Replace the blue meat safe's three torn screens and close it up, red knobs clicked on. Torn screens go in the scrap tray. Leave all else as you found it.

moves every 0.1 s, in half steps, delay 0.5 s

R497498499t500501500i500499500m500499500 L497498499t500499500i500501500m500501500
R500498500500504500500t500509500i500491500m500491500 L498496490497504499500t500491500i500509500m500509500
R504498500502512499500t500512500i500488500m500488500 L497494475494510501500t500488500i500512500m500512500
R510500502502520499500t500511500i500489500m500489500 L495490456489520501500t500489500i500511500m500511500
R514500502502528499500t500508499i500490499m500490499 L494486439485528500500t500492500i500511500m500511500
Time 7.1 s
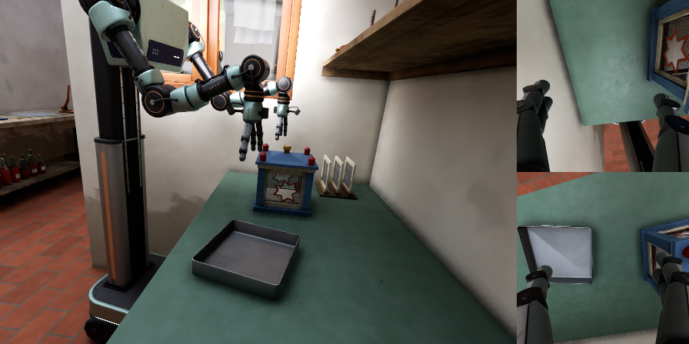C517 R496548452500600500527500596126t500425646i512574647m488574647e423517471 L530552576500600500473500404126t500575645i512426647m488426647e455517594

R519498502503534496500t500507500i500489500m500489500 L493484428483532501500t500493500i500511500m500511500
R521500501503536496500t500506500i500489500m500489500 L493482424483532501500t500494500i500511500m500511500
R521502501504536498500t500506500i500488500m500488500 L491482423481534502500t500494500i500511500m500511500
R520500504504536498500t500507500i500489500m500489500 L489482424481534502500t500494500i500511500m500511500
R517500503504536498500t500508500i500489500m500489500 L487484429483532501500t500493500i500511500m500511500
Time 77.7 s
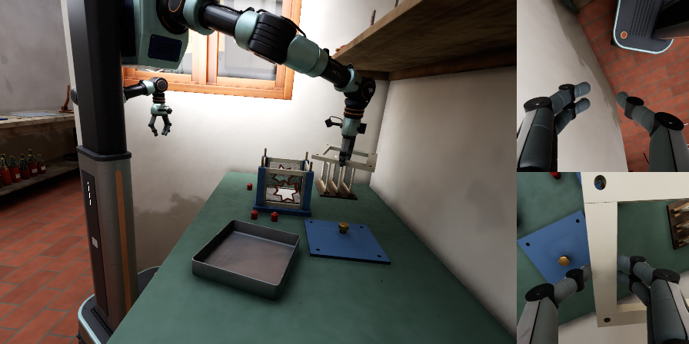C517 R575555470500599513546488588024t500481644i512522646m488522646e505473432 L379563594500600503445502416032t500525645i512476647m488476647e324523538

R474534472494540500500
R470536474496538499500
R467538474497538497500
R464538477498538499500
R462540477498540499500
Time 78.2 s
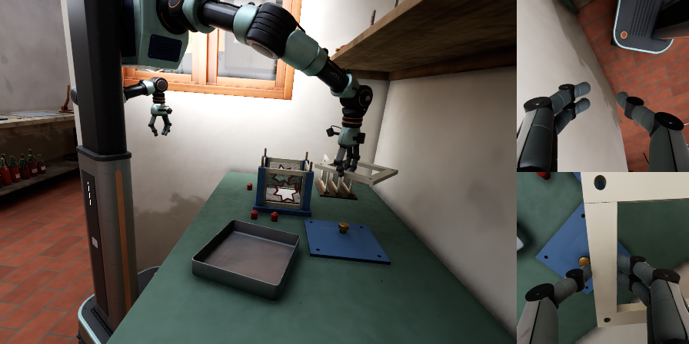C517 R573562460504600506574493567024t500481644i512522646m488522646e503470429 L379563594500600503445502416032t500525645i512476647m488476647e324523538

R459542477498540499500
R456544477498538499500
R457546479501536498500
R459550480503536497500
R465548483503532497500
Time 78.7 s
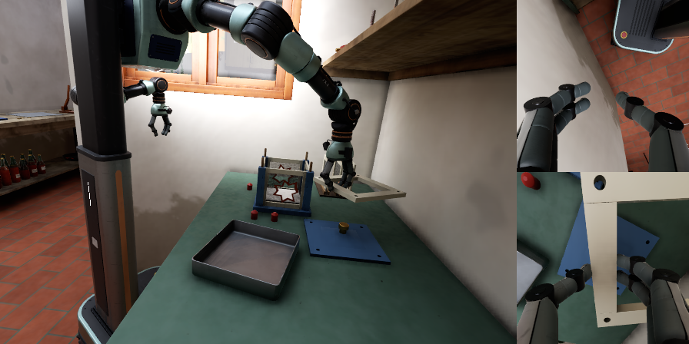C517 R565573452505600500593495537024t500480644i512522646m488522646e501471426 L378563594500600503445502416032t500525645i512476647m488476647e324523538

R478542489501522498500
R490530494501510498500
R496514499
hold
R499496502498500499500
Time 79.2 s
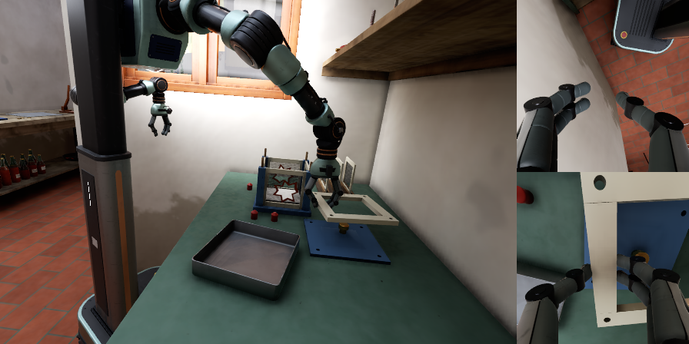C517 R554586446505600499600495502024t500480644i512522646m488522646e495477423 L378563594500600503445502416032t500525645i512476647m488476647e324523538

hold
hold
R500516500
R501538498500498497500
R499552502
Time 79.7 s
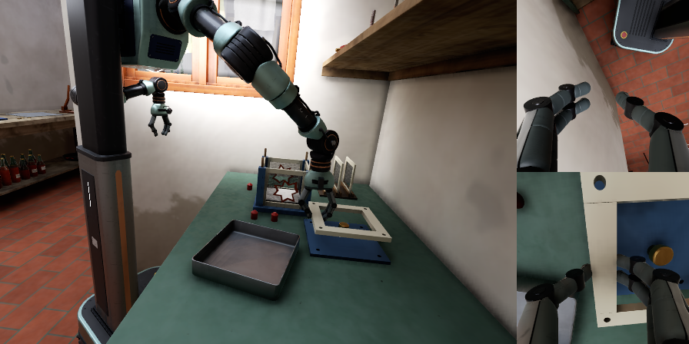C517 R551594445506600499599494491024t500480644i512522646m488522646e490485424 L378563594500600503445502416032t500525645i512476647m488476647e324523538

R499554502
R499544502
R499528502t500525489i500476490m500476490
R499512502t500509497i500491497m500492497
R497502500t500499500i500501500m500501500
